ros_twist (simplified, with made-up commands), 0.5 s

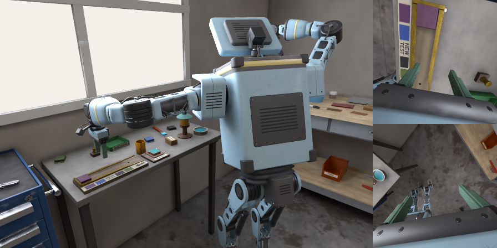R 398 -312 416, 0 0 -100, 0 -100 0, 110. L 140 726 99, 1 0 -100, 89 46 1, 68. Base. Camera -920 588 584, 91 -24 -34, -26 -97 -3

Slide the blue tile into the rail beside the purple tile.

right_twist: {linear: {x: 0.000, y: 0.000, z: 0.000}, angular: {x: 0.00, y: 0.00, z: 0.00}}
right_gripper: {position: 0.110}
left_twist: {linear: {x: 0.175, y: -0.149, z: 0.029}, angular: {x: 0.00, y: 0.00, z: -0.09}}
left_gripper: {position: 0.068}
cmd_vel: {linear: {x: 0.000, y: 0.000}, angular: {z: 0.000}}
